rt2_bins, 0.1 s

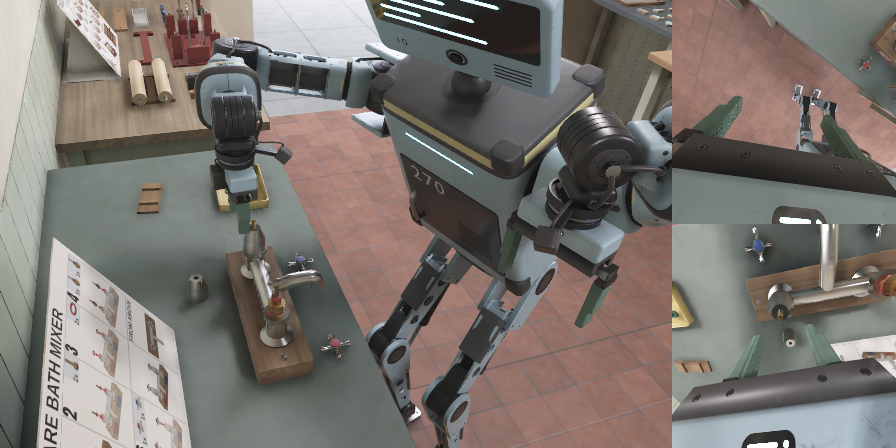R 484 -179 185, 0 0 -100, 29 96 0, 59. L 338 352 342, 0 0 -100, 0 -100 0, 110. Base. Camera 900 587 850, -51 -60 -62, -79 62 5

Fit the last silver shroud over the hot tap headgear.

0 139 124 114 128 128 128 118 128 128 128 128 128 128 0 128 128 128
